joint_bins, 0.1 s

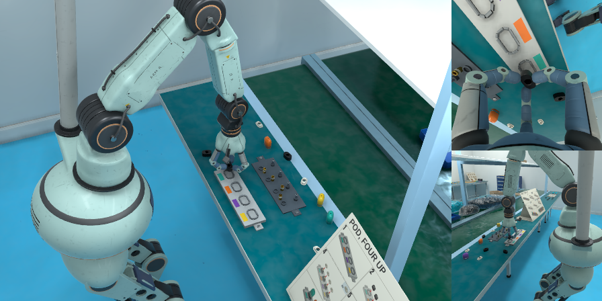R joints -5 33 129 -4 10 -110, 342 32 43, 0 0 -100, -48 88 0, 22, tips 0 -20 132, 17 9 132, -17 9 132. Torso joints 274. Base. Camera -189 -1161 1348, 29 67 -69, 92 -39 1

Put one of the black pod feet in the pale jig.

129 130 128 132 124 122 13 128 128 128 128 128 128 128 128 128 128 128 128 128
